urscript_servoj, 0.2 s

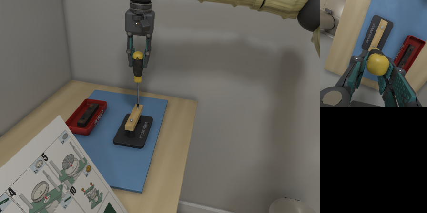R joints 141 52 47 88 -61 -91 -91, 754 -439 1058, 1 0 -100, 90 43 1, 31. Torso joints 455. Base. Camera 346 209 1360, 38 -76 -53, -88 -48 7
servoj([2.4680, 0.8999, 0.8116, 1.5323, -1.0646, -1.5959, -1.5816])
rq_move(184)
set_torso([0.455])
set_base([0.000, 0.000, 0.0000])

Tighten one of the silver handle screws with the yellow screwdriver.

servoj([2.5029, 0.8830, 0.7461, 1.5385, -1.0271, -1.5622, -1.1307])
rq_move(206)
set_base([0.000, 0.000, 0.0005])
